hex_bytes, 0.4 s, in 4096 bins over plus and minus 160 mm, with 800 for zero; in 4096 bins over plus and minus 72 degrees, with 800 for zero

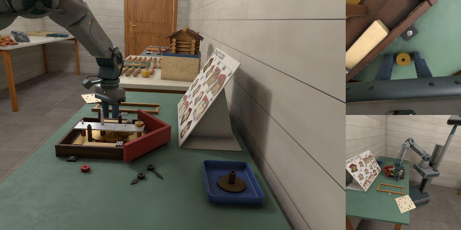R -210 351 881, -1 100 0, -81 -1 59, 39. Base. Camera 1186, 2 35 94, 100 -5 0

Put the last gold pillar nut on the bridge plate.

7FF7F87F9800800800FFF800800800
